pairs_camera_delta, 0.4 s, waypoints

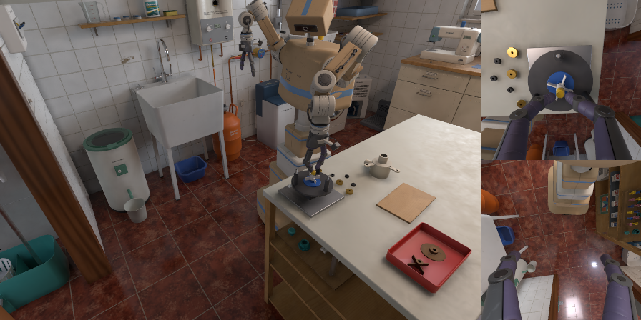R 37 -465 1378, 5 83 55, 39 49 -78, 126, tips 0 -74 146, 0 74 147. L 269 26 968, 4 84 55, -83 33 -44, 15, tips 0 15 146, 0 -16 147. Base. Camera 702, -5 -84 -55

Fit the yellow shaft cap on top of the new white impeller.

R: position x=+0 y=+0 z=+0 | L: position x=+0 y=+0 z=+0 grip=-14 thumb thumb_x=+0 thumb_y=-7 thumb_z=+0 index index_x=+0 index_y=+7 index_z=+0 | base forward=+0 left=+0 turn_left=+0.0
